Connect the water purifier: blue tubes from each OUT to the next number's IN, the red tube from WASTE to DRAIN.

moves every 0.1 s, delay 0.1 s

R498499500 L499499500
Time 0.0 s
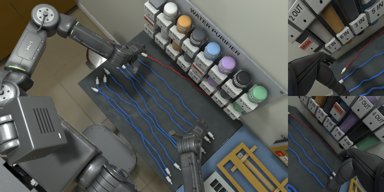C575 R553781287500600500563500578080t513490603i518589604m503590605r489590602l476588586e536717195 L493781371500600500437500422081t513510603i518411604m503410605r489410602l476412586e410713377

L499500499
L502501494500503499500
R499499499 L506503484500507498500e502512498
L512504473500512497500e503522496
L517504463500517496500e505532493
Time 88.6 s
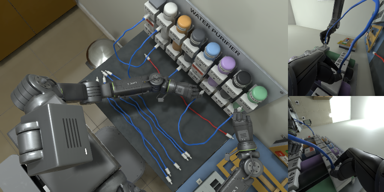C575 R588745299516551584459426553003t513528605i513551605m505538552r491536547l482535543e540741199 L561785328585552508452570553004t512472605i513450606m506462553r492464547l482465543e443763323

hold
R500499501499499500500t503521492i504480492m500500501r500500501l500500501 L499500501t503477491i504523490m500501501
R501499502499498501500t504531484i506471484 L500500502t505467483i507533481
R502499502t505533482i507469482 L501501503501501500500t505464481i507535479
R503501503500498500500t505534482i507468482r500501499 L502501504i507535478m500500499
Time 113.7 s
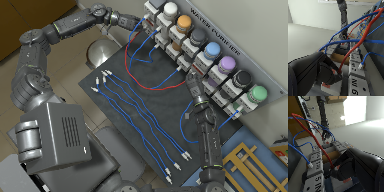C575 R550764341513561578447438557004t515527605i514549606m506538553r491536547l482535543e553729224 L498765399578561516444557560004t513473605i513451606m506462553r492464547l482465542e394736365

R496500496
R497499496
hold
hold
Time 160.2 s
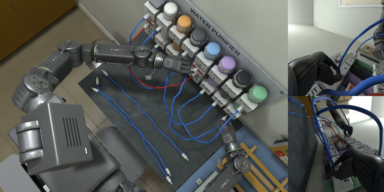C575 R586785296518566573444446563003t513529605i513552605m506537553r492535547l482535543e537747208 L546745340589544493462583542004t513472604i513450605m506462553r491465547l482465543e425746359

R499499501501501499500 L500499500500497499500
R500499501502502498500 L501499500501494499500
R501499502503503496500 L501500499502490498500
R502499502504504496500 L502500499503488497500
R502499502504504496500 L501500500503488497500
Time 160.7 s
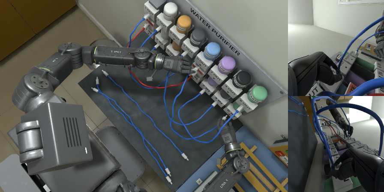C575 R586786297520564574444446563003t513529605i513552605m506537553r492535547l482535543e536748208 L547745341590543499461583540004t513472604i513450605m506462553r491465547l482465543e425748358

R501500502503503497500 L501499500502491498500
hold
hold
hold
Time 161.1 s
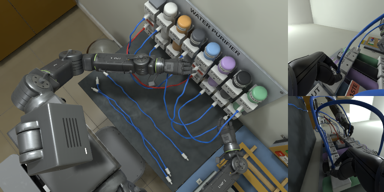C575 R587786297526561575445445563003t513529605i513552605m506537553r492535547l482535543e535750208 L548745341591541511458583538004t513472604i513450605m506462553r491465547l482465543e425752352

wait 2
R500498500 L499499501
R501499501 L501499503
R502499503 L502499504
R502499503 L502500503
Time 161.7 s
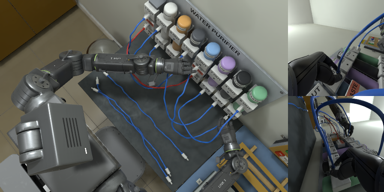C575 R588785298526561575445446563003t513529605i513552605m506537553r492535547l482535543e535749208 L548745341591541511458583538004t513472604i513450605m506462553r491465547l482465543e425752352

R502499502 L501499502
hold
hold
R499499501
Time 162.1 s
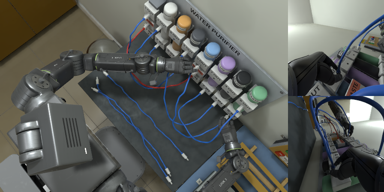C575 R589786298526561575445446563003t513529605i513552605m506537553r492535547l482535543e535749210 L549745342591541511458583538004t513472604i514450605m506462553r491465547l482465543e426752352

hold
Rt502516494i502485494 Lt503485495i502514495
R499499501500501500500t503526488i505475488m500500501r499500501l500500501 L500500501501500499500t504475489i504524489m500500501r500500501l500500501
R499500502500502500500t505533482i507469482 L501501501502500498500t505468483i506531482
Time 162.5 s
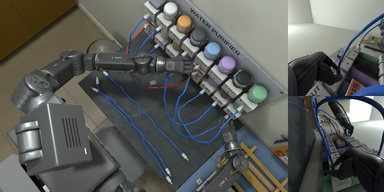C575 R589786298526561575445446563003t513529605i513551605m506537553r492535547l482535543e535749210 L549745342591541511458583538004t513472604i514450605m506462553r491465547l482465543e426752353

R501500502i507469482m499500500r500501500 L501502502t505467482r500499500
R502501503m500500499 L502502504501501498500t505468483
R504501504501499499500l500500499 L504502506501501498500m500500499l500500499
R506501506501498499500 L505502507501501498500i506531482
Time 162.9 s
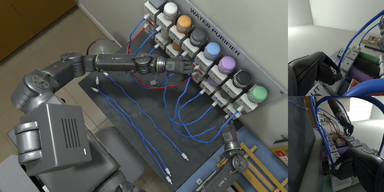C575 R589786299527560575445445564001t514530604i513551605m505537553r492536547l481535543e535750211 L550745342592538511461583540003t514471604i514450605m506462553r491464548l481465543e427753351

R507501507 L506503507
R507501506 L505502506
R505500505500500499500 L503501504499499501500
R505500505500499499500 L501500502498498502500
